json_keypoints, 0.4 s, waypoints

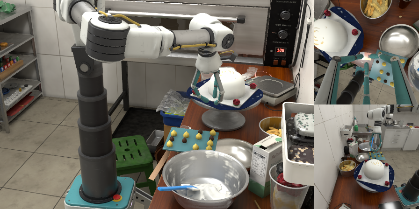R 489 -184 991, 12 29 -95, -35 -88 -31, 24, tips 0 -18 200, 16 9 199, -16 9 199. Base. Camera 475 -1476 1628, -12 88 -46, 99 13 -1
{"arm": {"points": [474.9, -218.9, 1104.6, 497.0, -165.0, 997.5, 481.6, -203.4, 983.8], "thumb": [0.0, -18.2, 199.6], "index": [15.8, 8.7, 199.2], "middle": [-16.0, 8.8, 199.1]}, "base": [0.0, 0.0, 0.000]}

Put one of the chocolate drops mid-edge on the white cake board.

{"arm": {"points": [455.4, -217.5, 1082.9, 464.5, -194.2, 963.5, 448.4, -234.3, 962.3], "thumb": [0.0, -18.0, 198.8], "index": [15.8, 8.6, 199.3], "middle": [-16.0, 8.8, 199.2]}, "base": [0.2, 0.0, 0.000]}
